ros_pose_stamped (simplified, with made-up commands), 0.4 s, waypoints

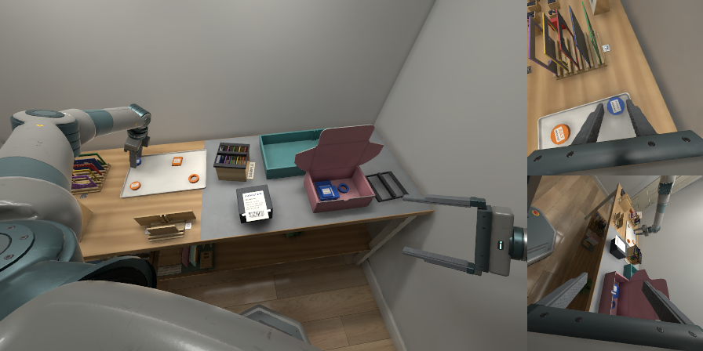R 474 -225 240, 17 84 -52, 60 33 73, 128. L 527 798 26, -16 41 -90, 93 36 -1, 53. Base. Head 21 51. Camera 125 28 735, 58 22 -78, 36 -93 0
right_pose: {position: {x: 0.4743, y: -0.2247, z: 0.2404}, orientation: {x: -0.318, y: -0.812, z: -0.482, w: 0.084}}
right_gripper: {position: 0.1280}
left_pose: {position: {x: 0.5274, y: 0.7981, z: 0.0262}, orientation: {x: -0.550, y: -0.804, z: -0.125, w: 0.188}}
left_gripper: {position: 0.0527}
base: {forward: 0.0000, left: 0.0000, turn_left: 0.000}
head: {pan: 0.369, tilt: 0.896}

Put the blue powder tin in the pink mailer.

right_pose: {position: {x: 0.4742, y: -0.2247, z: 0.2404}, orientation: {x: -0.318, y: -0.812, z: -0.482, w: 0.084}}
left_pose: {position: {x: 0.5273, y: 0.7991, z: 0.0232}, orientation: {x: -0.550, y: -0.804, z: -0.127, w: 0.187}}
head: {pan: 0.367, tilt: 0.896}
